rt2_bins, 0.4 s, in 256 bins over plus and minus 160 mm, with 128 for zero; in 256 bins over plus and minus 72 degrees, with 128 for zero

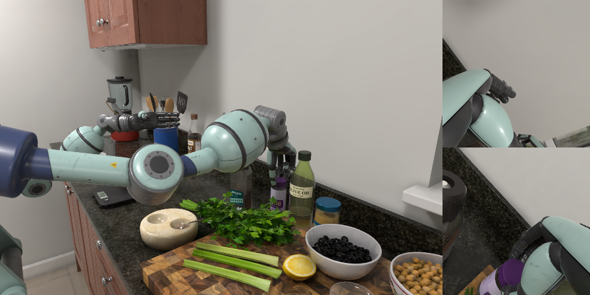R 776 -253 150, 0 0 -100, 94 35 0, 35, tips 15 21 124, 24 70 125, 6 72 125, -10 40 65. L 595 124 294, 19 -97 17, -98 -17 12, 96, tips 15 12 123, 21 -106 124, 4 -106 125, -13 -107 122. Camera 178 -847 486, 54 80 -28, 83 -56 -1

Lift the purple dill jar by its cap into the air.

0 126 129 147 128 128 128 205 129 136 124 128 123 126 128 123 126 128 128 126 123 124 126 130 127 128 0 128 128 128 128 128 128 128 128 128 128 128 128
